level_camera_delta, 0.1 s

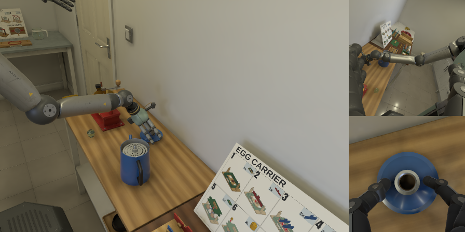R -65 728 1004, 50 84 20, 39 -1 -92, 49, tips 0 -34 145, 23 103 129, 0 33 146, -23 100 132. L -530 182 1226, 63 12 -77, -67 -43 -61, 126, tips 0 76 145, 23 -74 147, 0 -74 147, -23 -74 147. Base. Camera 773, 4 54 84, 100 -7 0

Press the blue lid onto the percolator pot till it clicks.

R500502500500500500497t500503500i500500500m500498501r500503497 L500500500 B500500500
